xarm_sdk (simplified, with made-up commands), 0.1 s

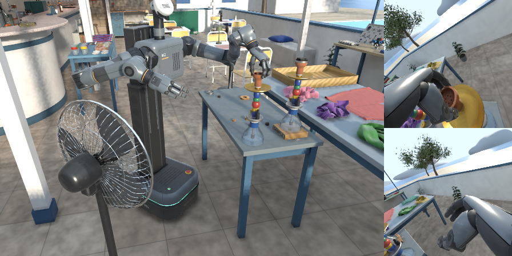R 474 -374 1110, 34 74 -58, 91 -42 -1, 46, tips 17 15 123, 26 78 125, 6 78 124, -13 40 67. L 642 71 1102, 0 -3 -100, -98 20 -1, 51, tips 16 -15 123, 27 -80 125, 6 -84 124, -14 -43 56. Base. Camera 1142 -1258 1492, -51 73 -45, 83 56 -1
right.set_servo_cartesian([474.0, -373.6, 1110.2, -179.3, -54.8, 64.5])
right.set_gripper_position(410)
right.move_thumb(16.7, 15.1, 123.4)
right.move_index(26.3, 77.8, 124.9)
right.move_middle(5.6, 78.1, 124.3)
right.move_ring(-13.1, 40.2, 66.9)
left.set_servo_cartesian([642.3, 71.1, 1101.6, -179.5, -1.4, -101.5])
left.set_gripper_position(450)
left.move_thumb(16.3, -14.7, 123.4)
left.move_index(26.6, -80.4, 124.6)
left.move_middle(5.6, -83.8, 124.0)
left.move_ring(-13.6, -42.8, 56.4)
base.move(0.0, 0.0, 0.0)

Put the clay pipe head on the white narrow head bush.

right.set_servo_cartesian([476.8, -372.9, 1109.7, -179.1, -54.7, 64.3])
right.set_gripper_position(412)
right.move_thumb(17.0, 14.6, 123.5)
right.move_index(25.9, 78.4, 124.2)
right.move_middle(5.6, 78.2, 124.2)
right.move_ring(-13.3, 40.6, 67.0)
left.set_servo_cartesian([644.4, 72.3, 1099.5, -179.9, -1.4, -101.5])
left.set_gripper_position(318)
left.move_thumb(20.2, -52.9, 112.0)
left.move_index(25.1, -60.5, 121.1)
left.move_middle(5.6, -62.9, 119.2)
left.move_ring(-13.5, -42.8, 56.4)
